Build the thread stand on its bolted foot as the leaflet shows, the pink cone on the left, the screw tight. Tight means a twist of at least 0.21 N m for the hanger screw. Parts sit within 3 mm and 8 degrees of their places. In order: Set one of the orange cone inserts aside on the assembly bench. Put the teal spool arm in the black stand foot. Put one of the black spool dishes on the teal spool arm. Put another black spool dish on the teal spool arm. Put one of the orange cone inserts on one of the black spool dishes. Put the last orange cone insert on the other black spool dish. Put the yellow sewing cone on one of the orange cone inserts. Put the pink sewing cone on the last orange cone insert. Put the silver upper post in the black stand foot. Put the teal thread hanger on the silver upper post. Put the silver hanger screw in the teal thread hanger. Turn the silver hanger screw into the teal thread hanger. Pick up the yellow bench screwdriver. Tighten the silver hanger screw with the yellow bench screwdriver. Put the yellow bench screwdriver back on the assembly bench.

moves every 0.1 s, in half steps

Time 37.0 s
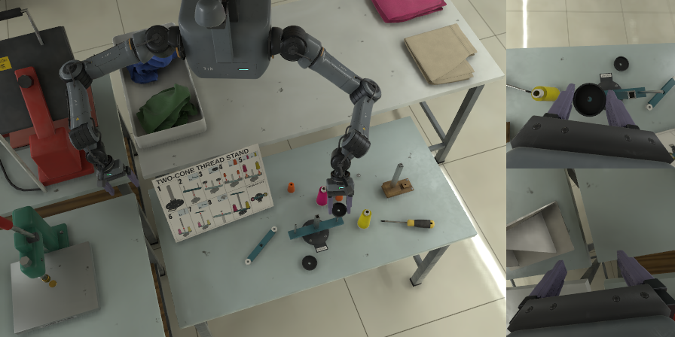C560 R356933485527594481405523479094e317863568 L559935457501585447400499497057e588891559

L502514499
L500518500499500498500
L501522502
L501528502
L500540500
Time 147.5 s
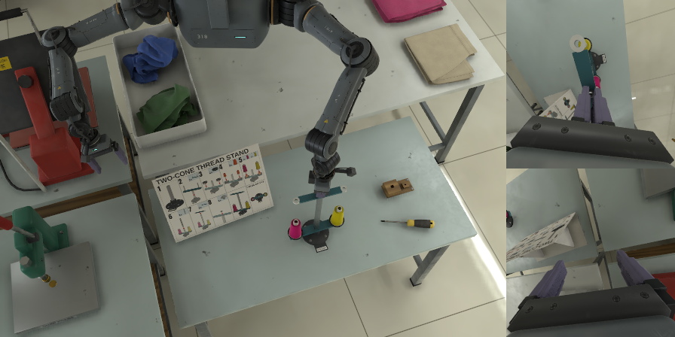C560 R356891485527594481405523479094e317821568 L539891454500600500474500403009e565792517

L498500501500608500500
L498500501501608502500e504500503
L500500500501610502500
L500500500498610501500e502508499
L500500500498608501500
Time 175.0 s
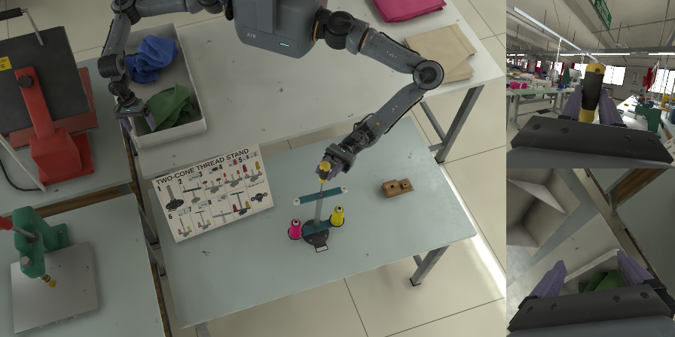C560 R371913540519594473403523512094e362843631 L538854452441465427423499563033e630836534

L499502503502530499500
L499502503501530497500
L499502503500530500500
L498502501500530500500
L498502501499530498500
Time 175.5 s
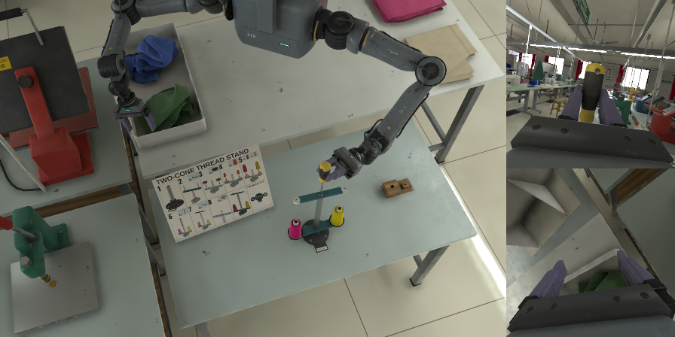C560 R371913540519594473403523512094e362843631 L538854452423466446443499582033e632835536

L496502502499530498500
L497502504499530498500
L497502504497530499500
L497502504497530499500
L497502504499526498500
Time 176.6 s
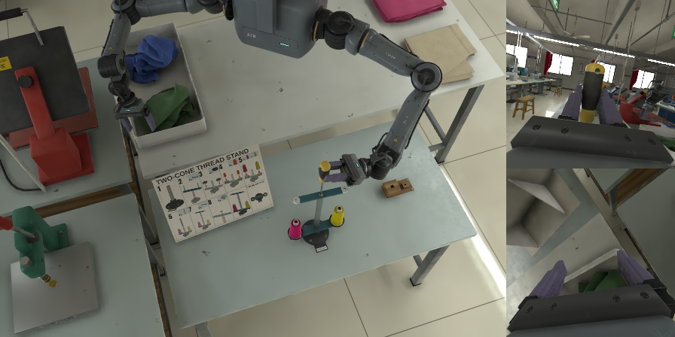C560 R371913540519594473403523512094e362843631 L537854453410466472470499595033e628836531

L499502498500486500500
L500502500498478501500
L500502500500476500500
L502502499500478500500
L502502499500482500500
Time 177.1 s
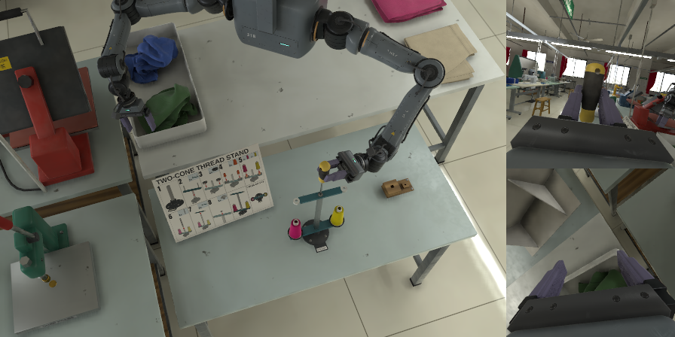C560 R371913540519594473403523512094e362843631 L537854452416466457454500589033e630835535

L500502500500486500500
hold
hold
hold
L500498500
L500492500
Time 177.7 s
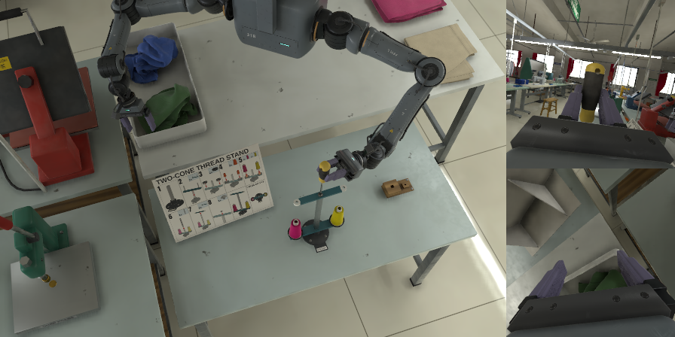C560 R371913540519594473403523512094e362843631 L537854452419466452449499586033e631835536

L500480500
L500468500
L502456499
L504450498502498499500
L514460493503492496500
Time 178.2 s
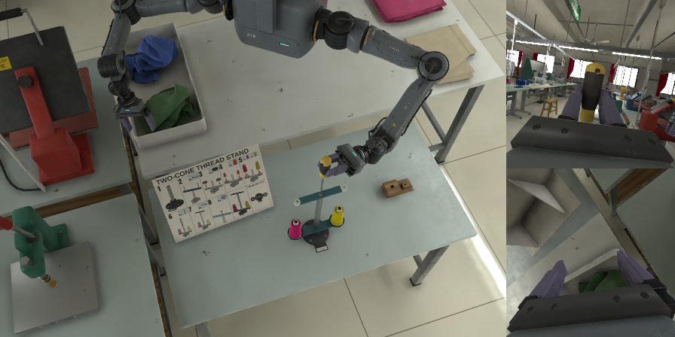C560 R371913540519594473403523512094e362843631 L538844452419466451448499586033e634833540

L528478485505486493500
L543504478508478489500
L553530473511472486500
L558544472512468485500
L558548477513468486500
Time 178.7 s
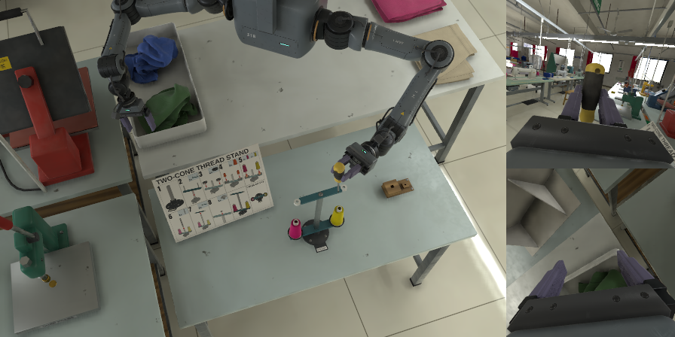C560 R371913540519594473403523512094e362843631 L550847446429480432431499572033e639831550

L557550480514468488500
L556550482514468488500e507502528
L554552488517468489500
L554554490517468489500
L551556494518468491500
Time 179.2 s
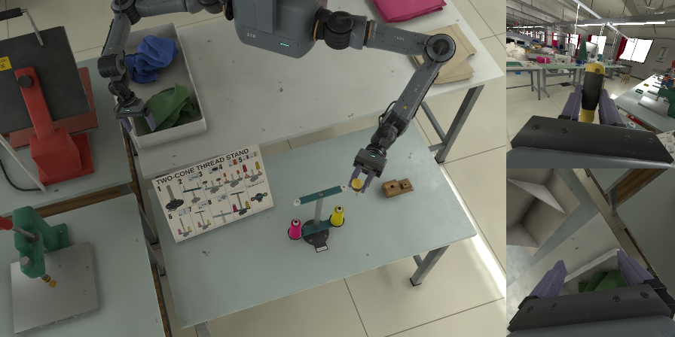C560 R371913540519594473403523512094e362843631 L565862442452498412412499548033e641831556

L550556497519468493500
L549558499519468493500
L550558501517468494500
L549558504518468495500
L547558505519466497500
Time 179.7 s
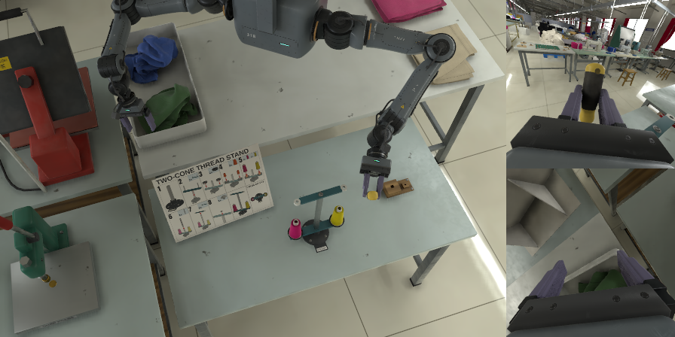C560 R371913540519594473403523512094e362843631 L579878442481516403402499519033e641830557

L547560507519466497500
L548560509520468499500
L548560509521468501500
L546560510521468501500
L546560510521468502500
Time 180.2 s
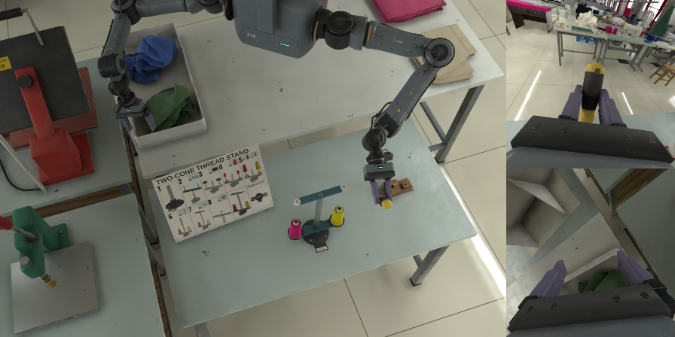C560 R371913540519594473403523512094e362843631 L592895445511534407401499488033e639831552

L546560510521468505500
L546558510519468506500
L547558512519468506500
L544558511519468506500
L544558511520468508500
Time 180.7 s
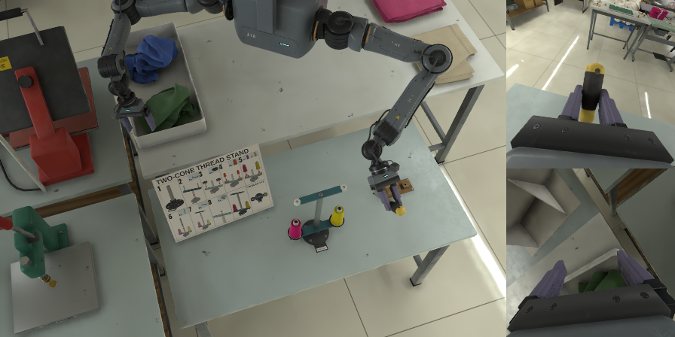C560 R371913540519594473403523512094e362843631 L605911448535551422409499458033e637832545

L545558513519468511500
L546558515517466511500
L546558515517466511500e467502445
L545558513517466511500
L544556511515466512500
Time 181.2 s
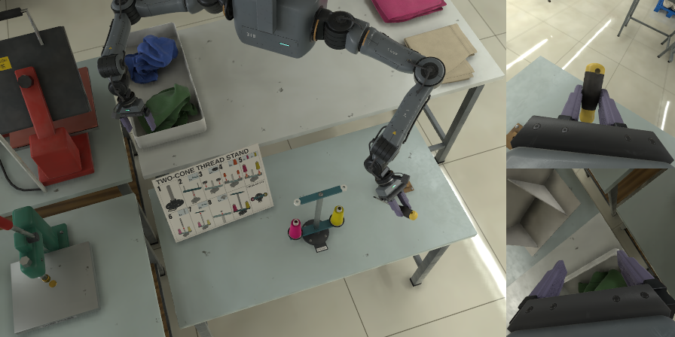C560 R371913540519594473403523512094e362842631 L617927451550567445426499432033e629834532

L541560515514468515500
L540560516513468516500
L539558514513468516500
L538556512511468517500
L539556514509468518500
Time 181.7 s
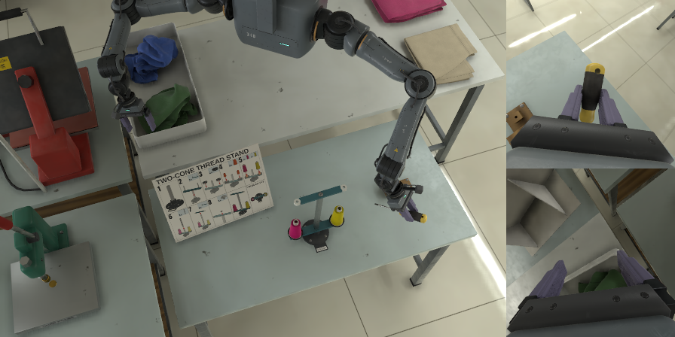C560 R371913540519594473403523512094e362842631 L629943455553580470451499413033e622838524

L539558514509468518500
L536556513507470519500
L535556511506470520500
L535556511505470518500
L528554510505476513500
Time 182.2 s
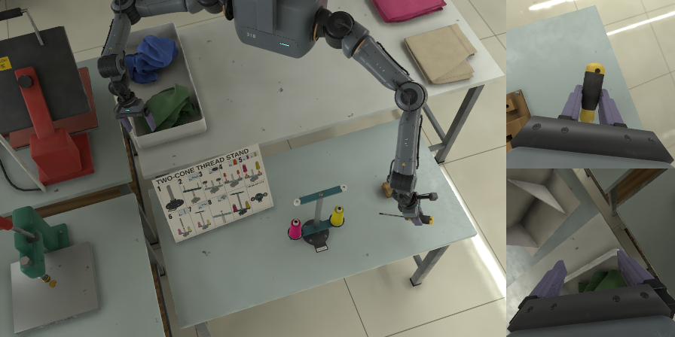C560 R371913540519594473403523512094e362842631 L639960458544589490479500402033e614846519

L519552506503482510500
L511544503501490506500
L504534503
L502522499
L499512498
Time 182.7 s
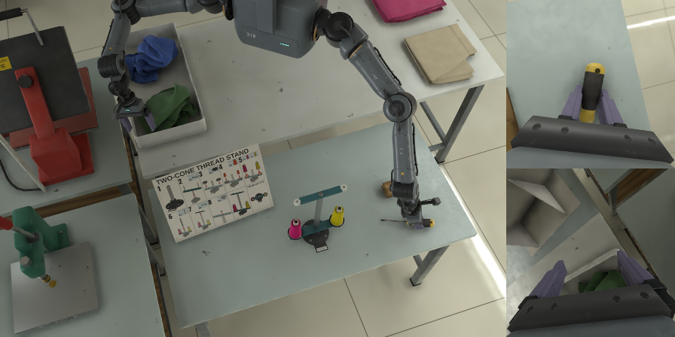C560 R371913540519594473403523512094e362843631 L642971460540592495488500401033e607856516

hold
L500500500
hold
hold
L500500500500500500516
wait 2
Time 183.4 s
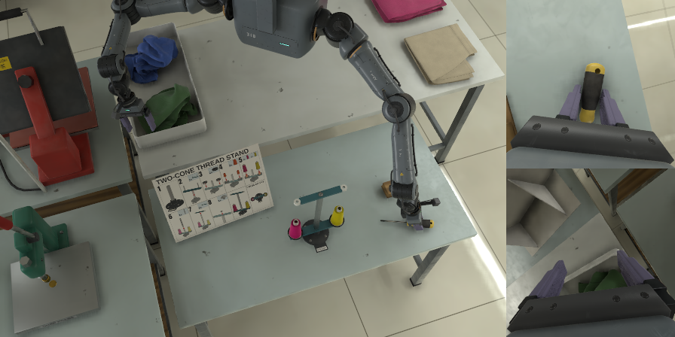C560 R371913540519594473403523512094e362843631 L642971459540592495488500401044e607856516

hold
L500498500
L500488500
L498474501e516472501
L496454502
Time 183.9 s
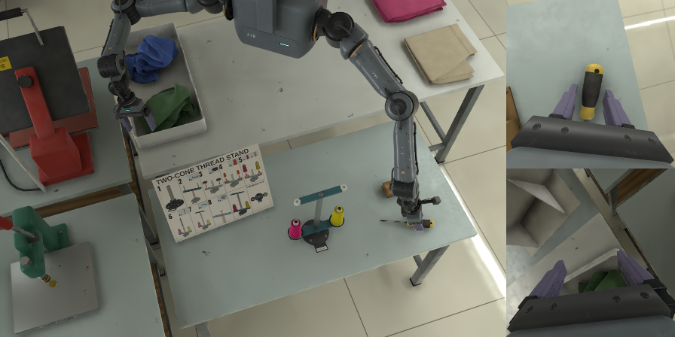C560 R371913540519594473403523512094e362843631 L641967460540592495487500401049e609853516

R500500500 L493434504500500500522
L489422513
L483418520
L481420528
L478426532
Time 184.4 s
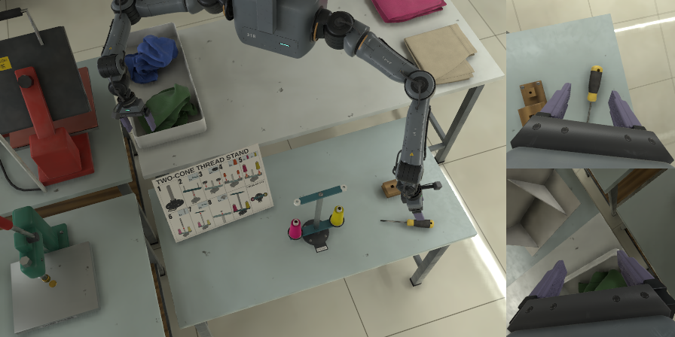C560 R371913540519594473404523512094e362843631 L637946465540592495487500401071e622839525

L483446529
L489466519
L496484509
hold
L500500500
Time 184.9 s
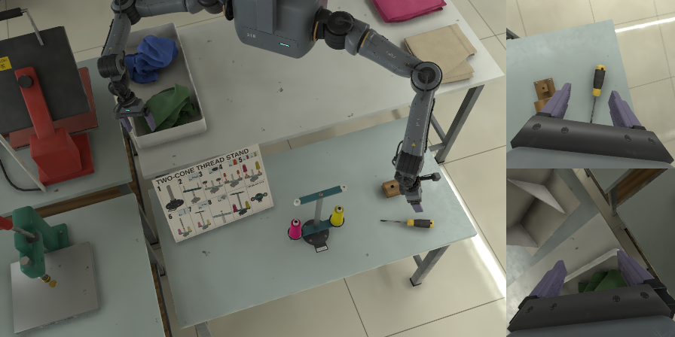C560 R371913540519594473403523512094e362843631 L635939468540592495488500401071e627835530

hold
hold
hold
hold
hold
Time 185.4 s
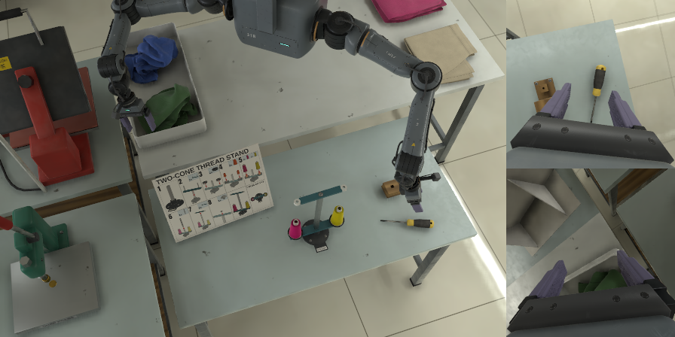C560 R371913540519594473403523512094e362843631 L635939468540592495488500401071e627835530

hold
hold
hold
hold
hold
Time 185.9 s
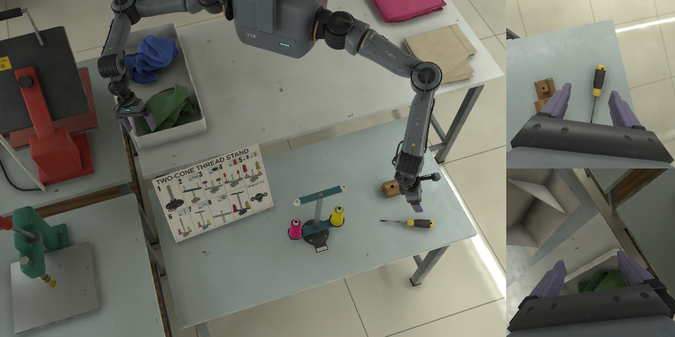C560 R371913540519594473403523512094e362843631 L635939468540592495488500401071e627835530

done
